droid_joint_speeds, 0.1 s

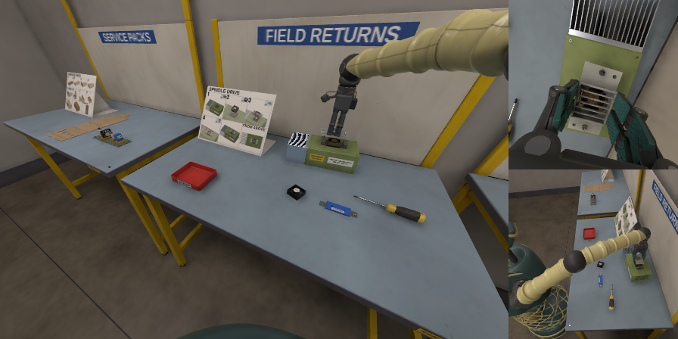R joints 131 7 30 61 -27 -76 -59, 927 -91 164, 0 1 -100, 99 -13 0, 54. Torso joints 412. Base. Camera 134 25 476, 77 24 -59, 30 -95 0

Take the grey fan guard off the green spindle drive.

[0.11, -0.35, -0.13, 0.03, 0.35, 0.11, 1.20, 0.61, 0.000, 0.000, 0.000, 0.00]
